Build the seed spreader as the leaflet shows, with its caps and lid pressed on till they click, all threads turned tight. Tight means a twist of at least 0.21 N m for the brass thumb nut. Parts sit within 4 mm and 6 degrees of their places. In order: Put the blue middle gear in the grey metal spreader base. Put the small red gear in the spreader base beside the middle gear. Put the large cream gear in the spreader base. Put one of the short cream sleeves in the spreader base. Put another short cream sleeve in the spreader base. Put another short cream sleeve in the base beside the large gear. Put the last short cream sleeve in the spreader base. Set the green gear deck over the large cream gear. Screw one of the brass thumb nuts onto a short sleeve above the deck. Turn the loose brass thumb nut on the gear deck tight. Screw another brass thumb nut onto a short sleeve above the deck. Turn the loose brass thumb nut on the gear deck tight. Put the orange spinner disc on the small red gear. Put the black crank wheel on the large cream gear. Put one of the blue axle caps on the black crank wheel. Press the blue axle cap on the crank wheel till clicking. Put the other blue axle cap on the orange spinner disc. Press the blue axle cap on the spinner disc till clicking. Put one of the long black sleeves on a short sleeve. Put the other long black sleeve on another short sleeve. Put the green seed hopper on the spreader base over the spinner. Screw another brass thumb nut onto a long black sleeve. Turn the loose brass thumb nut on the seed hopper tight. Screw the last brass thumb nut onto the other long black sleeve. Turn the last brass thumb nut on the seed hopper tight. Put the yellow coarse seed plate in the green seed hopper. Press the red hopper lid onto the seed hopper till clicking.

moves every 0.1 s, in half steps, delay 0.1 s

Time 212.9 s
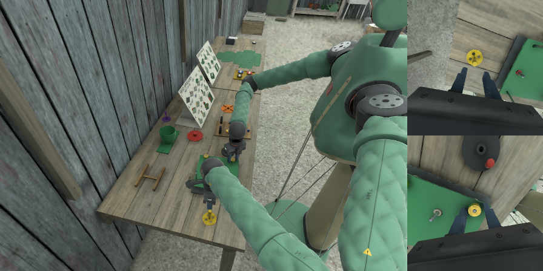C541 R547724451500600500586500551038e585669572 L513705373500600501515499599036e571613266

R504496502500384500500
R502494501500386500500
R502496501500386500500e461440497
R502498501500384500500
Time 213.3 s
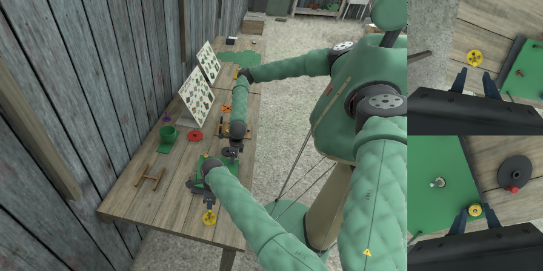C541 R547724451500600500519500598038e577656573 L513705373500600501515499599036e571613266

R504498502500386500500e464440492
R504498502500384500500
R502496501500384500500
R502498501501386498500e465442485
